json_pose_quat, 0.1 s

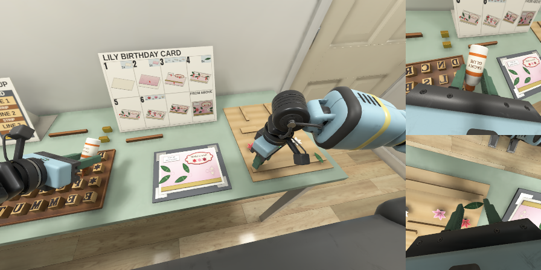R 421 -249 50, 0 0 -100, -43 90 0, 45. L 487 261 109, 67 -32 -66, -43 -90 0, 33. Base. Head -10 49. Camera 199 -14 477, 64 -12 -76, -18 -98 0
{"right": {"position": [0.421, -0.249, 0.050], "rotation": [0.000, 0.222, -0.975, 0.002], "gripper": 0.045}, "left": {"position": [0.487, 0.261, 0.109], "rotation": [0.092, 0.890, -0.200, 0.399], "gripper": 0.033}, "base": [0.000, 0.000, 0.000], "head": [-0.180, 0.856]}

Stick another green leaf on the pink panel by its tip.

{"right": {"position": [0.423, -0.194, 0.048], "rotation": [-0.001, 0.053, -0.999, -0.002], "gripper": 0.043}, "left": {"position": [0.488, 0.261, 0.110], "rotation": [0.093, 0.890, -0.200, 0.400], "gripper": 0.023}, "head": [-0.178, 0.857]}
